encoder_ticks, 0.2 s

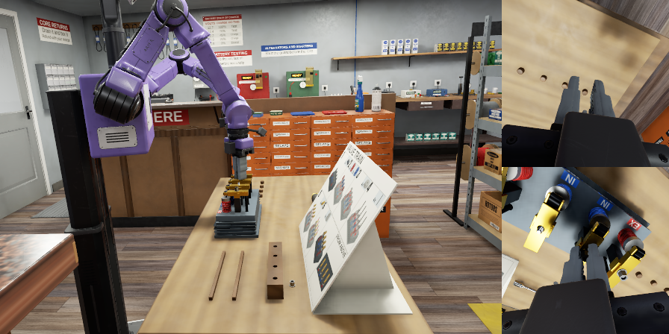R joints 151 -11 10 124 19 -31 164, 407 -168 162, 0 0 -100, -47 88 0, 9. L joints 130 43 43 119 -51 -74 -104, 434 183 196, 0 0 -100, 7 100 0, 17. Torso joints 826. Base. Camera 231 -1293 474, 18 95 -25, 98 -20 -5
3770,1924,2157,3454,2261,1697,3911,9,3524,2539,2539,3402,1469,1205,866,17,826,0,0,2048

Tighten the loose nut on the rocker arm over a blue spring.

3770,1924,2157,3454,2260,1697,3911,24,3524,2539,2538,3402,1469,1205,866,17,826,0,0,2048
